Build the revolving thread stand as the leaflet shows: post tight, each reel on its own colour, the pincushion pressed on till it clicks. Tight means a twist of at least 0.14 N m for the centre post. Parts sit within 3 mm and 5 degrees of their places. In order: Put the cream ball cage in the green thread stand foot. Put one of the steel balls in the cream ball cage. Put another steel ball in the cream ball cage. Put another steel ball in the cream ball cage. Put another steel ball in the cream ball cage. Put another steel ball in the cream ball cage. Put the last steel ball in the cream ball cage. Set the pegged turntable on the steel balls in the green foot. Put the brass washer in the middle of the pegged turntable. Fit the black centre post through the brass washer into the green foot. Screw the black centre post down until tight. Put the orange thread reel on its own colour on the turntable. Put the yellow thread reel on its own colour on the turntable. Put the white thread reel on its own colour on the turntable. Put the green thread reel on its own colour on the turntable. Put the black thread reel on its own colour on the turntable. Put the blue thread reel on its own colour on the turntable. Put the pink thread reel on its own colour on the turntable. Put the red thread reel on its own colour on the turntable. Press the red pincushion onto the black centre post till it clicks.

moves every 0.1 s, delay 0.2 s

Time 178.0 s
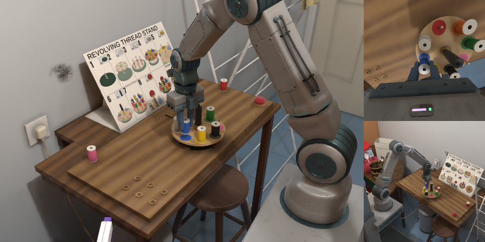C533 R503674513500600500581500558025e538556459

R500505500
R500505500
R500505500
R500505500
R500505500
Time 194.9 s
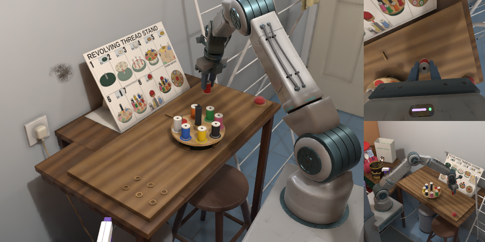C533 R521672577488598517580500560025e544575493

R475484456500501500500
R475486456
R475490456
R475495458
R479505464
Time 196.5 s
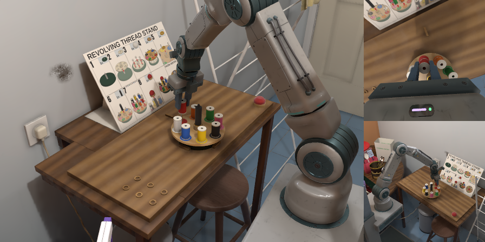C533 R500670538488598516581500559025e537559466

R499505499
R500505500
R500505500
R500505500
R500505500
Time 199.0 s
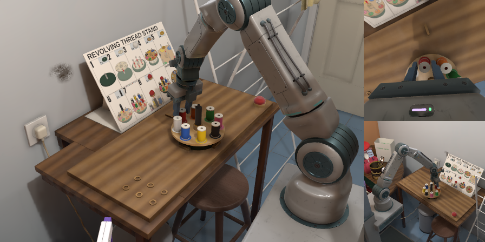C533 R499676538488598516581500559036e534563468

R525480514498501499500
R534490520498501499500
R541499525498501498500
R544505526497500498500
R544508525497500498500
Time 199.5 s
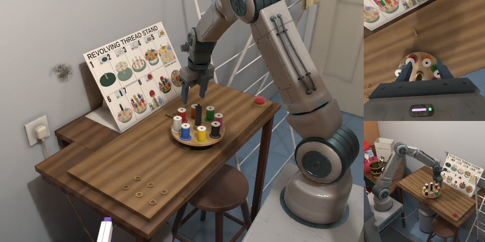C533 R511666545490598514582500558064e541558468

R544507526497501498500
R544507526497501498500
R545507526497501498500
R545508525497501498500
R545508526497501498500
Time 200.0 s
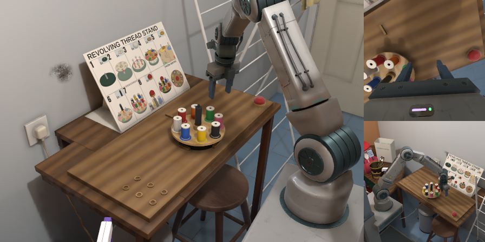C533 R535670560494599509582500557064e548563481

R545507526497501497500
R545507526497501498500
R544509526498501498500
R542511525498501498500
R535515521498501499500
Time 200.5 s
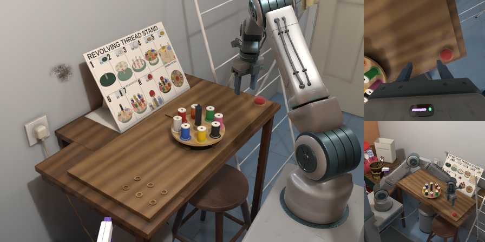C533 R557674573497600503583500556064e556571495

R527518516499501499500e509521519
R516517509
R506514504500500499500
R502507500
R501502500
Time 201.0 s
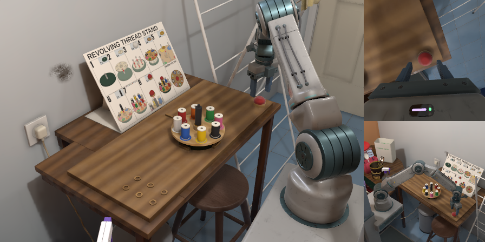C533 R574683584500600500584500554064e563582506

hold
hold
hold
R499507500
R499514501
R500518501
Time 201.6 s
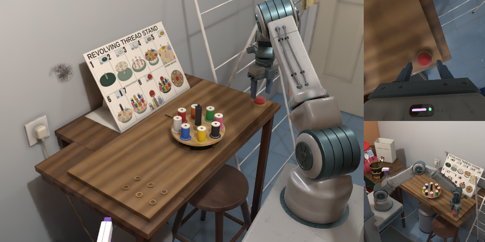C533 R575684584500600500584500554064e563583507

R500518501
R500515500
R500510500
R500505500
hold
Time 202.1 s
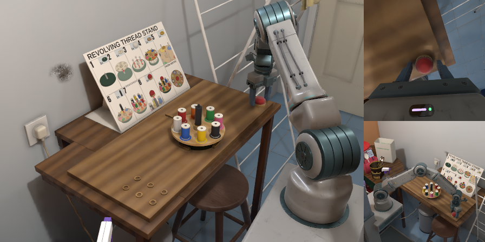C533 R574692584500600500584500554064e563588510

hold
R500499500500500500460
R500500500500500500460
R500500500500500500460
R500500499500500500490
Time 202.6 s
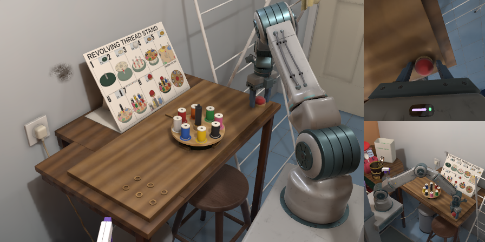C533 R575694584500600500584500554049e563588510

R500500500500500500490
R499500500500500500490
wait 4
R499490499
R497480496
R490469490
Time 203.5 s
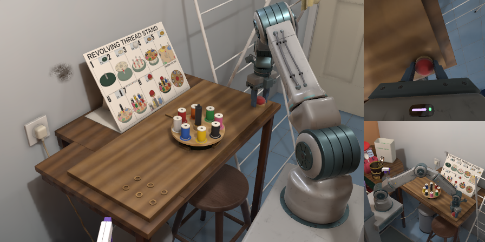C533 R574694584500600500584500554047e563588510

R482464483
R474465475500499500500
R468470470
R464475468
R463479467499499500500
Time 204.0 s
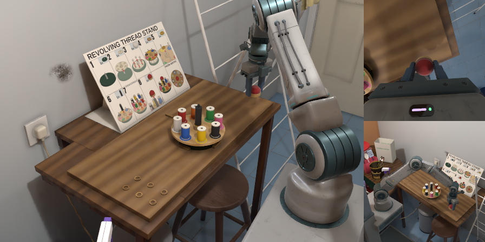C533 R565677575500600501583500555047e559576500

R463481466e484479468
R463482466499499500500
R462483465
R462483466500499500500
R462483466
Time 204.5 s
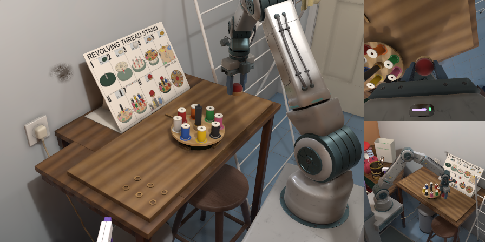C533 R545666556500600500583500556047e551563483

R462484465500499500500
R462486465
R462488466499499500500
R465493469
R471499474500499500500
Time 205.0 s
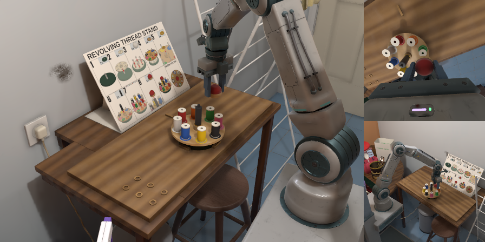C533 R524657537500600501582500557047e548554466

R481506483
R491509492
R497507497
hold
hold
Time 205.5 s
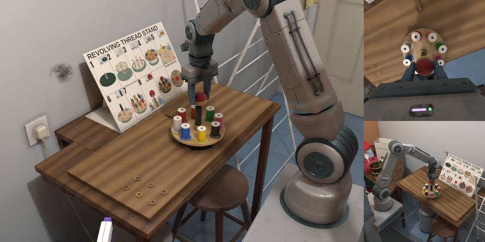C533 R513658527500600500581500558047e545553460

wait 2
R500501500
R499503501
R499505501
R500505500
R500505500
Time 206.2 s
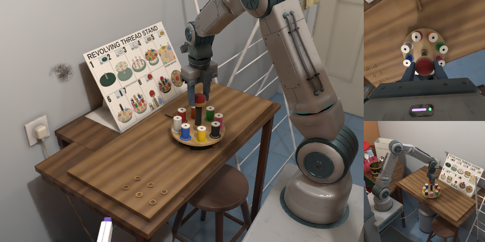C533 R513660527500600500581500558047e545553460

R500504500
R500504500
R500503500
R500503500
R500503500
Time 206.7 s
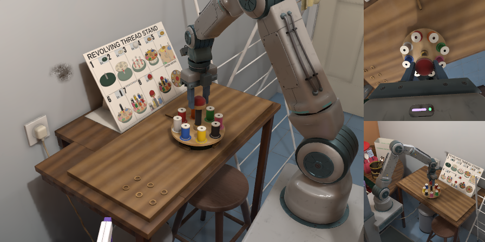C533 R513662527500600500581500558047e544554461

R500500500
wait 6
R500502500
R500504500
R500505500
R500507500
R500509500
R500510500
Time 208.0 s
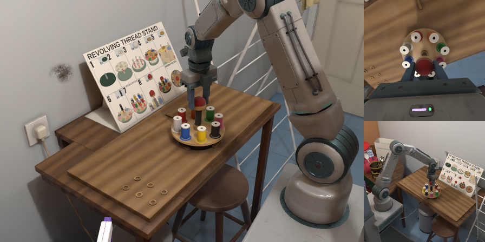C533 R513663527500600500581500558047e543554461

R500511500
R500512500
R500509500
R500504500
R500501500
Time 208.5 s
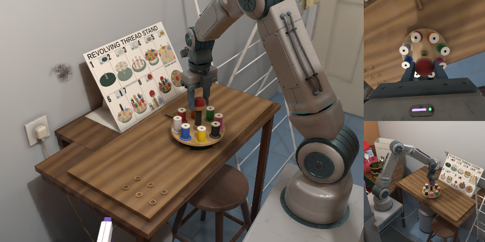C533 R513664527499600501581500559047e543554462

R500498500
hold
hold
R500498500500500500516
hold
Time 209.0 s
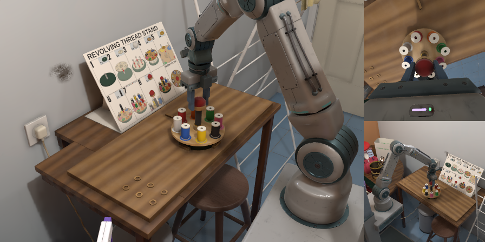C533 R513664527500600500581500559046e543554461

R501492499
R502484498
R505472493
R510465486500500500512
R516467477
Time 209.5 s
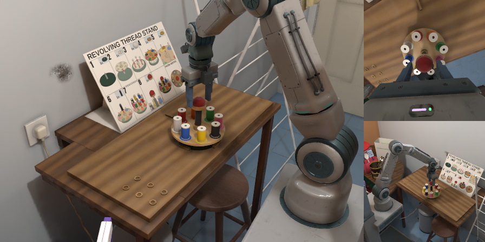C533 R514658526500600500581500558062e545553460

R521473471
R520479470
R518484474
R513490482499500499500
R508494489
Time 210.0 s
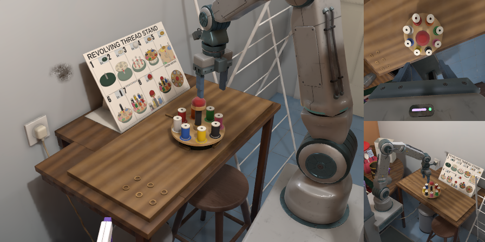C533 R523643513499600501581500559074e561544447

R503498494
hold
R500500500
hold
hold
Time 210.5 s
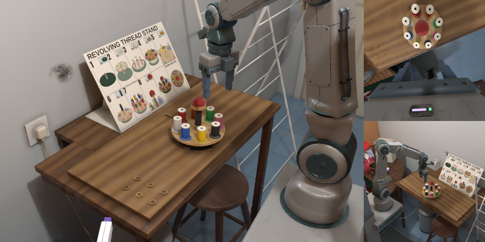C533 R526641509500600500581500558074e568542442

hold
hold
hold
hold
hold
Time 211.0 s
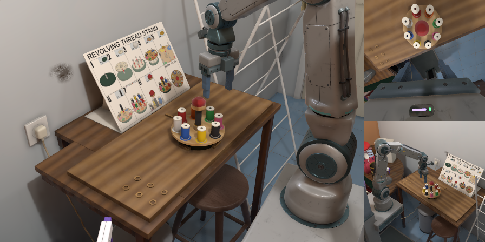C533 R526641509500600500581500558074e568542443

hold
hold
hold
hold
hold
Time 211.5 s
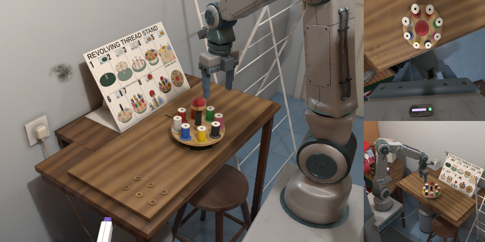C533 R526641509500600500581500558074e568542443

done
